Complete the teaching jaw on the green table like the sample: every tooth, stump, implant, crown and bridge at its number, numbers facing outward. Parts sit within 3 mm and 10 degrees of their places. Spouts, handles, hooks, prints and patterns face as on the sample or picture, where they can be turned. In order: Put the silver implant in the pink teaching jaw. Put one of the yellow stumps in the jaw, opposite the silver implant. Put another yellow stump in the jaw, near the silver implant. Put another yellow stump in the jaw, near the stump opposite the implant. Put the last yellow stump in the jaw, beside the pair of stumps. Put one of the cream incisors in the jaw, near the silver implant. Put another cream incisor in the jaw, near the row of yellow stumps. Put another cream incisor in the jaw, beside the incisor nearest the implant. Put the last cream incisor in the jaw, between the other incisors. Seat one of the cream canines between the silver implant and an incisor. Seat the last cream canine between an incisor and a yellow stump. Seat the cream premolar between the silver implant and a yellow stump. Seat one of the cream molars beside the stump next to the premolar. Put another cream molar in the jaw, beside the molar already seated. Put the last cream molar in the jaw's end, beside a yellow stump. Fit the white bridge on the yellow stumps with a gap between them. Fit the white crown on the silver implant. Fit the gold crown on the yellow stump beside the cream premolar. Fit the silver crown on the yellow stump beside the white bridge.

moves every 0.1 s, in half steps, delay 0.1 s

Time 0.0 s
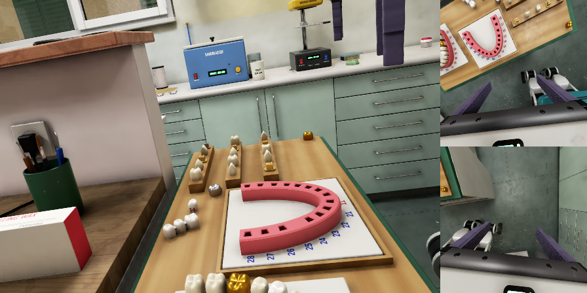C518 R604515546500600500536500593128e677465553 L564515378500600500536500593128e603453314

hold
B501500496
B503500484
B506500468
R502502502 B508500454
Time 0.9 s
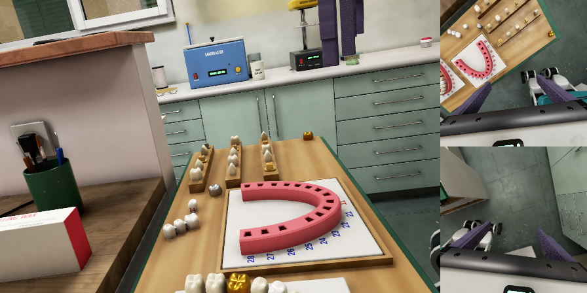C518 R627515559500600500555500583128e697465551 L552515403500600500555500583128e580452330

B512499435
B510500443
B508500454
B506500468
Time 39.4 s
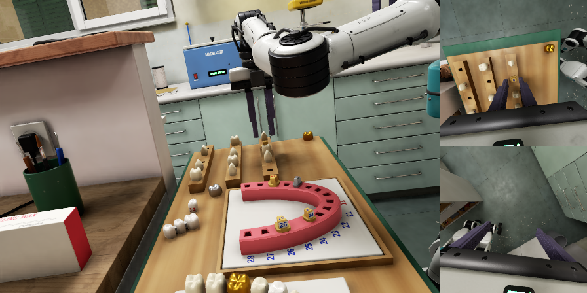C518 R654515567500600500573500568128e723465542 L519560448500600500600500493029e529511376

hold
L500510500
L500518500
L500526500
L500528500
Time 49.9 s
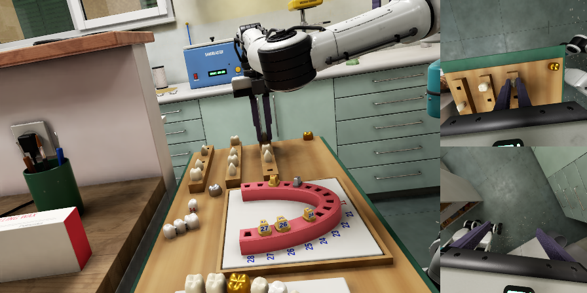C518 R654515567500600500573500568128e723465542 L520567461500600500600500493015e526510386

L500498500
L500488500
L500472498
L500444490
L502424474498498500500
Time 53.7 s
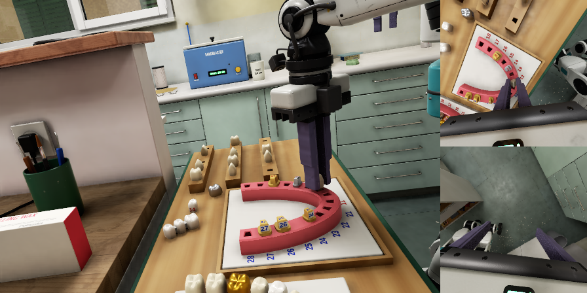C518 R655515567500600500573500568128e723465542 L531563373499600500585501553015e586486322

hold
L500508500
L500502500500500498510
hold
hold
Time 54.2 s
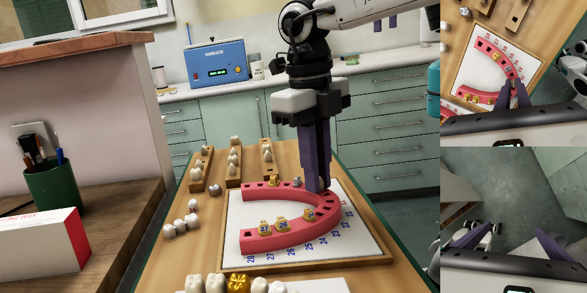C518 R654515567500600500573500568128e723465542 L531564373500600500585500553015e586486322

hold
hold
L500500500
L500496500
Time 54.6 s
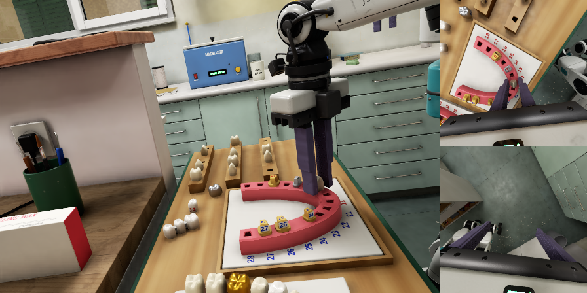C518 R654515567500600500573500568128e723465542 L531564373500600500585500553025e585486322

L500488500e502508498
L500476500
L496458506500502500500
L488446514500506500507
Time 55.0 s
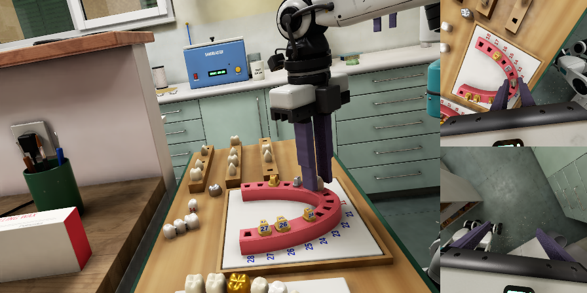C518 R654515567500600500573500568128e723465542 L531561373500600500585500553025e586487322

L469460534500514500500
L449482553500522500500
L431496571500534500500
L423500583500544500500
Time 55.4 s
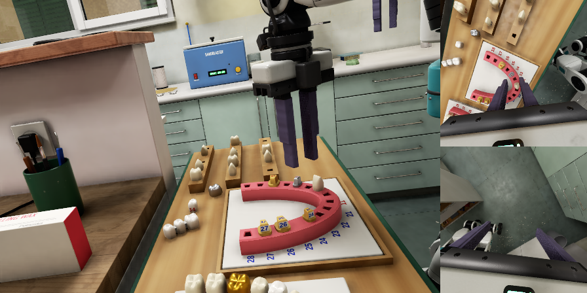C518 R654515567500600500573500568128e723465542 L525552380500600500590500544032e576487325

L419500589500548500500
L419502589500548502500
L425504583500542502500
L433508573500534502500
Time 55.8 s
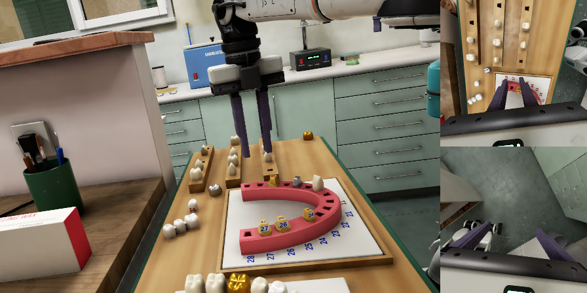C518 R654515567500600500573500568128e723465542 L507552399501600500599499511032e551493339

L451522551500522502500
L472534528500512502500
L486528510
L494516502
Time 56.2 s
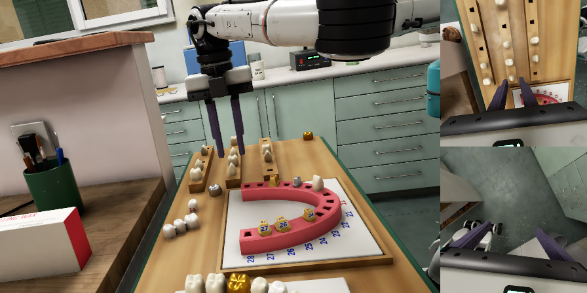C518 R654515567500600500573500568128e723465542 L497557411501600499600499492032e540498351

hold
hold
hold
hold
hold
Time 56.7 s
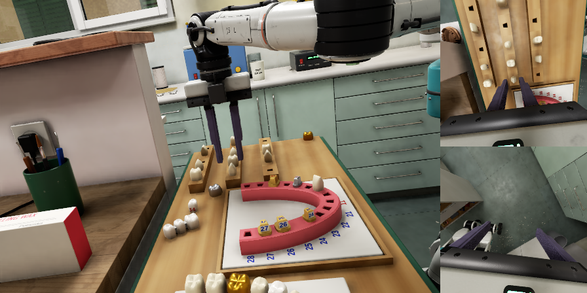C518 R654515567500600500573500568128e723465542 L496559411500600500600500492032e540499351

L500510500
L500522498
L500530498
L500530500
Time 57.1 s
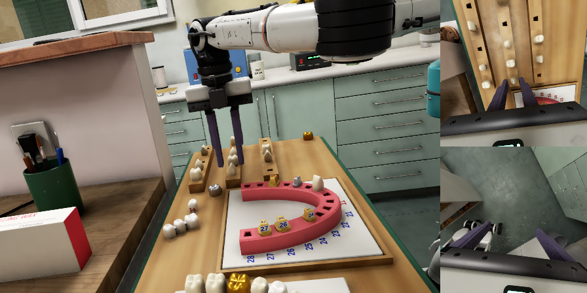C518 R654515567500600500573500568128e723465542 L496562411500600500600500492032e540499351

L500524500
L500514500500498500475
hold
hold
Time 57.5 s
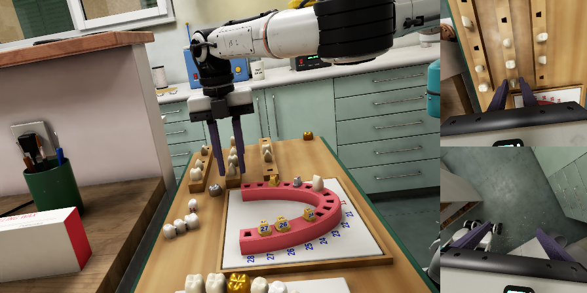C518 R654515567500600500573500568128e723465542 L496567411500600500600500492032e540499351

hold
hold
hold
L500498500
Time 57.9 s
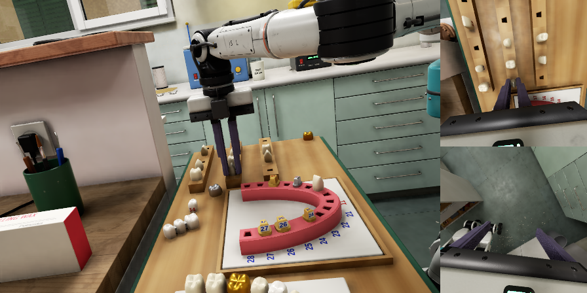C518 R654515567500600500573500568128e723465542 L496567411500600500600500493015e540499351

L500490500
L500476500
L502450496500502500500
L506428490
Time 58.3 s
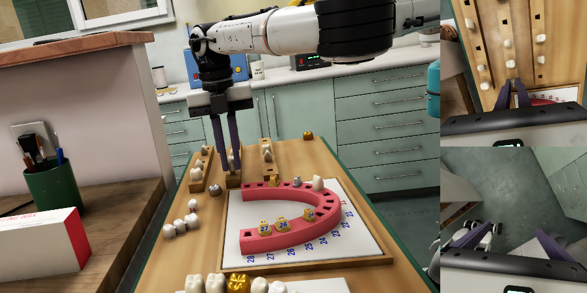C518 R654515567500600500573500568128e723465542 L496563411500600500600500492015e540499351

L518426470500506500500
L533438448500514500500
L549464425500524500500e557478437
L561488407500532498500
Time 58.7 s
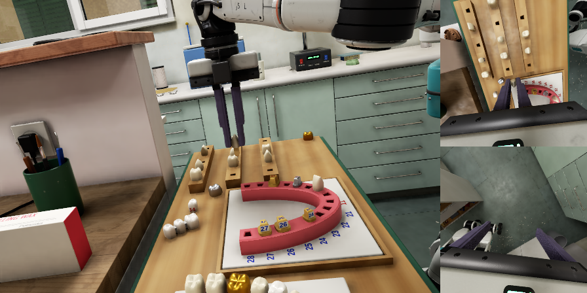C518 R654515567500600500573500568128e723465542 L501548403499600500599501484015e544495345

L566498399500538498500
L566500397500544498500
L568500399500544498500e611484444
L566500399498540498500e611498454
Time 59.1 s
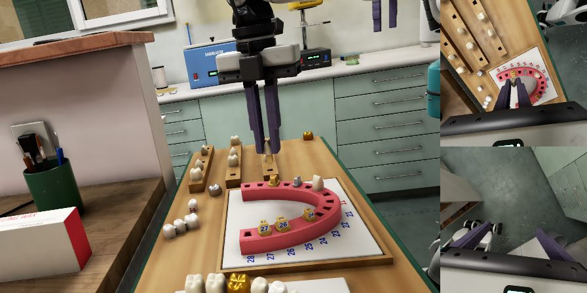C518 R654515567500600500573500568128e723465542 L515547380499600501589501455015e566490329

L561500405498534500500
L553502417498526498500
L539506441500518498500
L523512464500510498500
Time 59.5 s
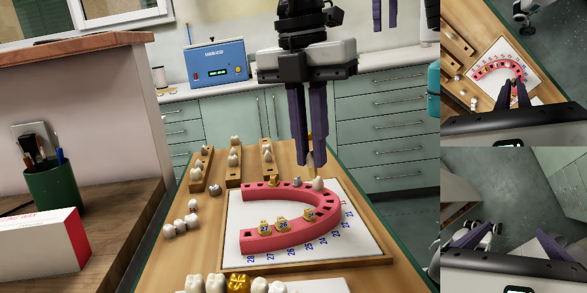C518 R654515567500600500573500568128e723465542 L528548361500600500577500436015e589489321

L508514484498504500500
L500512496
hold
L500502500
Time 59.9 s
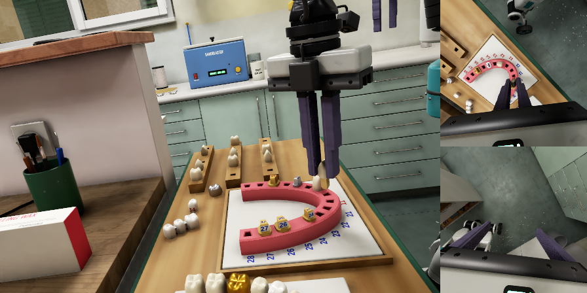C518 R654515567500600500573500568128e723465542 L530550357500600500575500433015e595489320

hold
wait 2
L500510500500498500500
L500520500
L500526500
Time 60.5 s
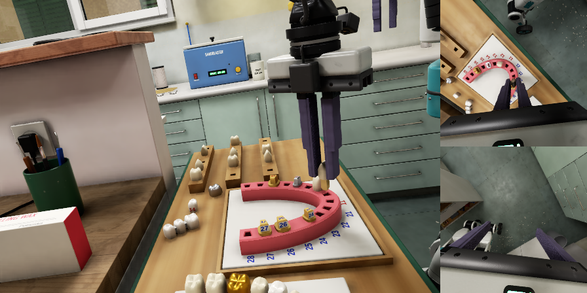C518 R654515567500600500573500568128e723465542 L530551357500600500575500434015e595490320

L500526498
L498520500e502510498
L498516500
L500514500
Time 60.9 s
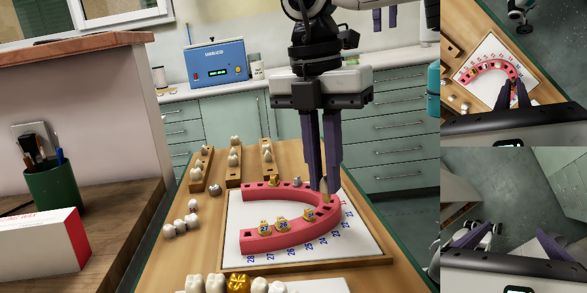C518 R654515567500600500573500568128e723465542 L530557357500600500575500434015e595491320

L500514500
L500516500
L500522500
L500532500
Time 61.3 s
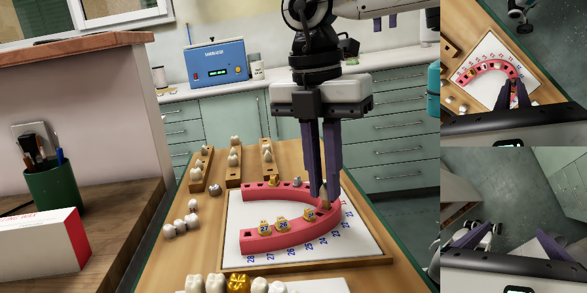C518 R654515567500600500573500568128e723465542 L530559357500600500575500434015e595491320

L500540500
L500532500
hold
hold
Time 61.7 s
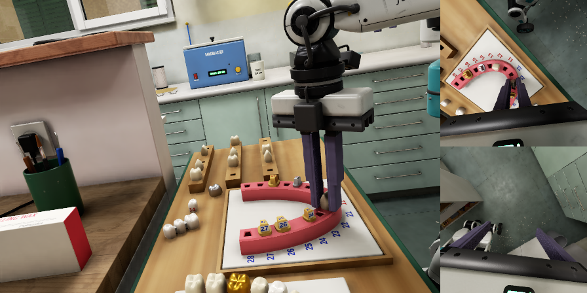C518 R655515567500600500573500568128e723465542 L530564357500600500575500434016e595491320

L500508500
L500502500502500498510
hold
L500502500500500500500
hold
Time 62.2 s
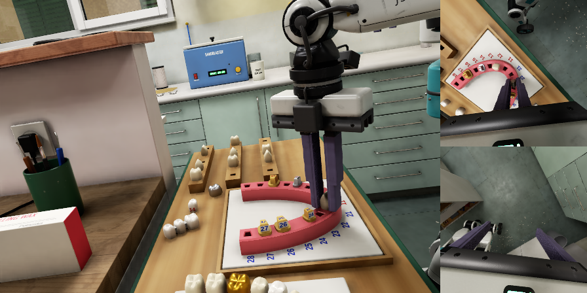C518 R654515567500600500573500568128e723465542 L530564357500600500575500434015e595491320

L500498500
L500488500
L500474502
L498456506e492500502
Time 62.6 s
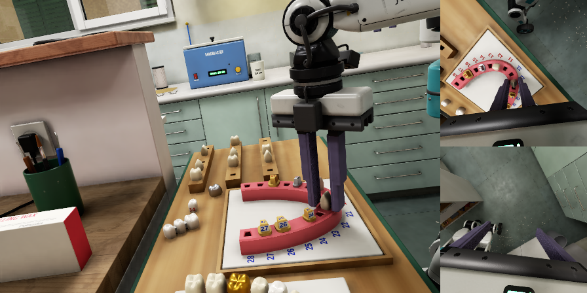C518 R654515567500600500573500568128e723465542 L530563357500600500575500434025e595491320

L492446516500498500509e482502502
L477462540500496500500
L463482565500494500500
L453496587500490500500
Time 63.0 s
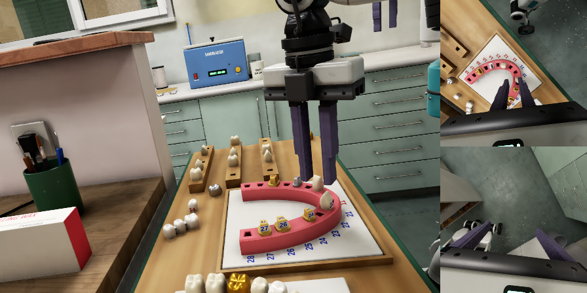C518 R654515567500600500573500568128e723465542 L528553362500600500576500435025e590491320

L444500601500486500500
L442500605500482500500e385510546
L440500607500478500500e389522554
L440500607502474500500
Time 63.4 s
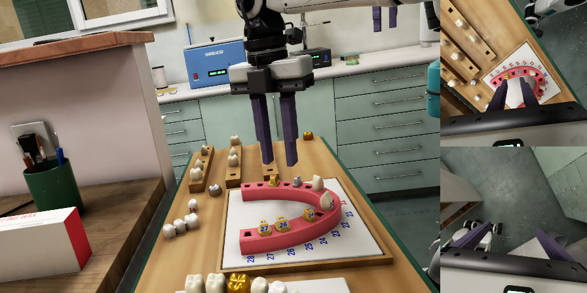C518 R654515567500600500573500568128e723465542 L516552383500600500583499444034e567491328

L440500607502470502500
L442502605500470502500
L442500607500470502500
L442500607500470502500
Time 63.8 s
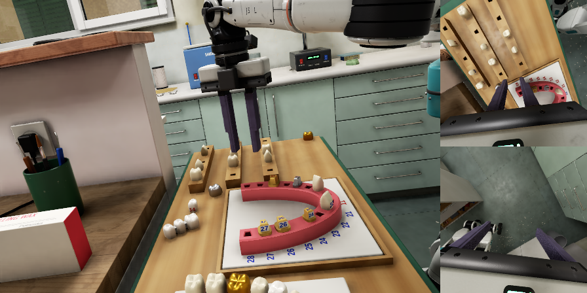C518 R654515567500600500573500568128e723465542 L503552407500600500593500463034e544496345

L440500607500474502500
L440500607500478502500
L442500605502482502500e458508609
L445502599502488502500e470500606
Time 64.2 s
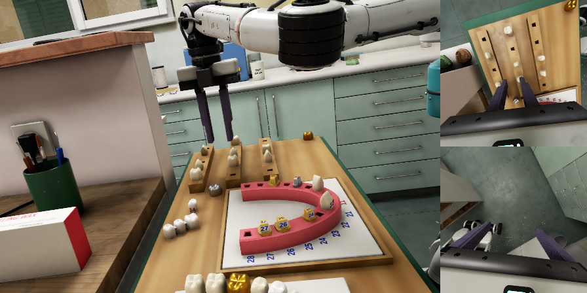C518 R654515567500600500573500568128e723465542 L490552431501600499599499483034e530501370

L451506587500492502500e481496600
L465522561500494502500
L477534536
L488528514
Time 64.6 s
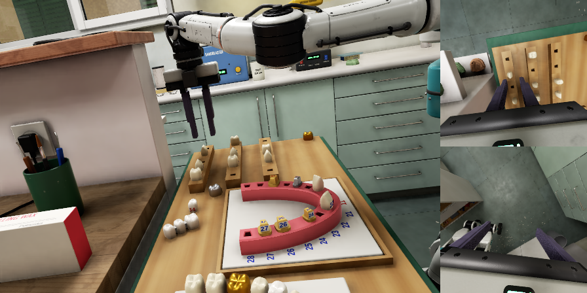C518 R654515567500600500573500568128e723465542 L480555450501600499600499491034e525501391

L496516504
L498508498
hold
hold
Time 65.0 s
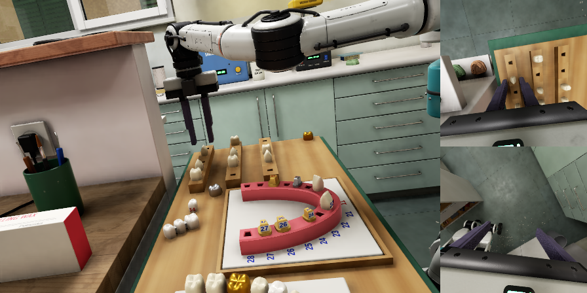C518 R654515567500600500573500568128e723465542 L479559451501600500600499491034e525503393

hold
hold
L500510500
L500522500500498500500
